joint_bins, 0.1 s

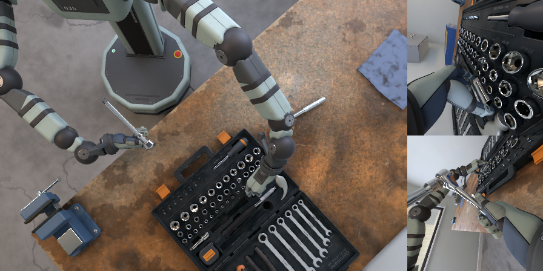R joints 78 2 80 57 -2 -58 19, 445 201 129, -80 53 29, 38 81 -45, 0, tips 54 81 66, 19 36 48, 4 36 44, -10 35 40. L joints 109 47 -1 40 -33 -36 -75, 615 553 40, 31 29 -91, -71 70 -1, 50, tips 12 4 104, 12 -81 105, 5 -36 62, -9 -34 56. Torso joints 725. Camera 568 378 984, -11 -1 -99, -6 100 0

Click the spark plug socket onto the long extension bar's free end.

128 128 128 128 128 128 128 0 128 128 128 128 128 128 128 128 128 128 128 128 128 128 128 128 128 128 128 111 128 128 128 128 129 129 128 128 128 128 128 128 128
